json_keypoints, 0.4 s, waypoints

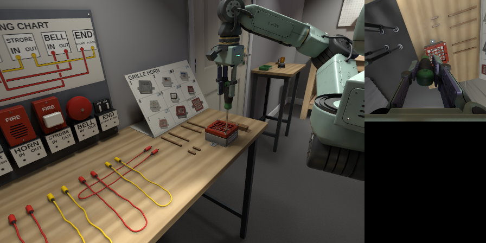R 583 -39 233, 0 0 -100, 100 -9 0, 31. Base. Camera 131 483 449, 73 -52 -44, -60 -80 -6
{"arm": {"points": [582.7, -39.0, 352.9, 557.6, -36.8, 232.9, 608.3, -41.6, 233.0]}, "base": [0.0, 0.0, 0.000]}

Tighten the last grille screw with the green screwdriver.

{"arm": {"points": [581.0, -41.9, 353.4, 567.9, -57.7, 233.3, 594.9, -25.7, 233.5]}, "base": [-0.1, 0.3, 0.000]}
